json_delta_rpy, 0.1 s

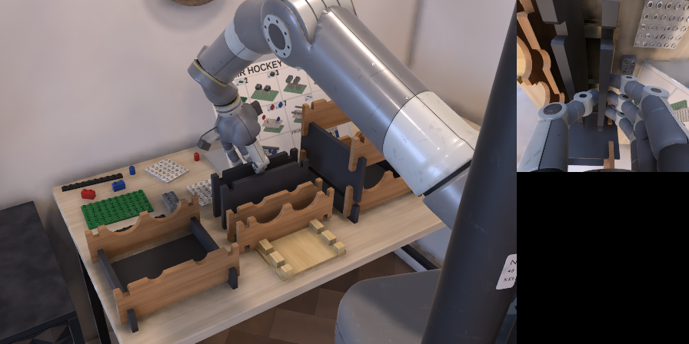R 720 178 129, 12 -34 -93, 94 34 0, 7, tips 0 -16 175, 30 13 178, 0 13 178, -30 13 178. Camera -296 370 797, 82 -16 -56, -19 -98 0

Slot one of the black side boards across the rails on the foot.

{"arm": {"position": {"x": -0.2, "y": 0.4, "z": 16.0}, "grip": 0.00}}
